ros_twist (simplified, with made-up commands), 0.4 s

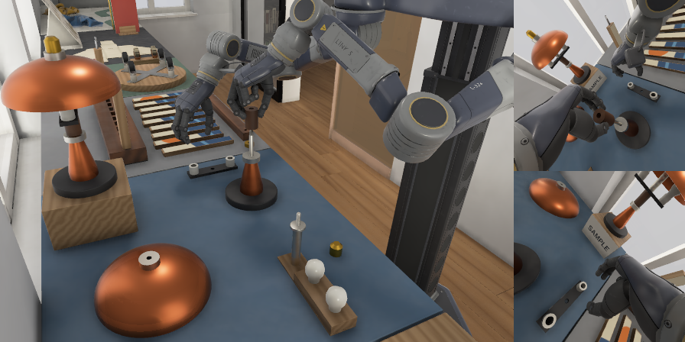R 432 -423 893, 0 0 -100, 100 0 0, 55, tips 15 12 124, 24 81 125, 7 82 125, -10 40 66, -21 39 59. L 407 -237 1004, 0 -1 -100, -74 68 -1, 22, tips 15 -28 124, 24 -65 125, 6 -66 125, -10 -43 56, -22 -42 51. Base. Camera 977 381 1348, -59 -63 -51, -73 69 0

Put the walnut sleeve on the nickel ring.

right_twist: {linear: {x: 0.000, y: 0.000, z: 0.000}, angular: {x: 0.00, y: 0.00, z: 0.00}}
right_gripper: {position: 0.055}
right_thumb: {thumb_x: 0.000, thumb_y: 0.000, thumb_z: 0.000}
right_index: {index_x: 0.000, index_y: 0.000, index_z: 0.000}
right_middle: {middle_x: 0.000, middle_y: 0.000, middle_z: 0.000}
right_ring: {ring_x: 0.000, ring_y: 0.000, ring_z: 0.000}
right_little: {little_x: 0.000, little_y: 0.000, little_z: 0.000}
left_twist: {linear: {x: 0.000, y: 0.000, z: -0.051}, angular: {x: -0.02, y: 0.00, z: 0.00}}
left_gripper: {position: 0.007}
left_thumb: {thumb_x: 0.000, thumb_y: 0.000, thumb_z: 0.000}
left_index: {index_x: 0.000, index_y: 0.000, index_z: 0.000}
left_middle: {middle_x: 0.000, middle_y: 0.000, middle_z: 0.000}
left_ring: {ring_x: 0.000, ring_y: 0.000, ring_z: 0.000}
left_little: {little_x: 0.000, little_y: 0.000, little_z: 0.000}
cmd_vel: {linear: {x: 0.000, y: 0.000}, angular: {z: 0.000}}
